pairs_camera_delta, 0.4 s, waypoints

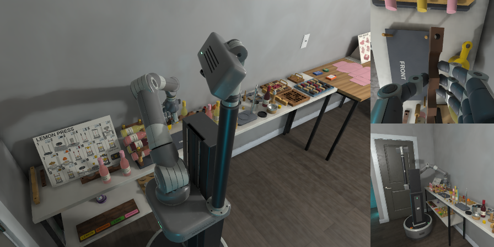R -92 -21 1594, -2 76 65, -51 -57 64, 14, tips 0 -17 173, 30 19 177, 0 20 177, -30 20 177. Base. Camera 1906, -1 -79 -62

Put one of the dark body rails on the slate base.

position x=+1 y=+30 z=+24 rotation rx=+0.7 ry=+0.4 rz=+0.3 grip=-14 thumb thumb_x=+0 thumb_y=+25 thumb_z=-13 index index_x=+0 index_y=-17 index_z=-6 middle middle_x=+0 middle_y=-15 middle_z=-5 ring ring_x=+0 ring_y=-15 ring_z=-5 | base forward=+0 left=+0 turn_left=+0.0
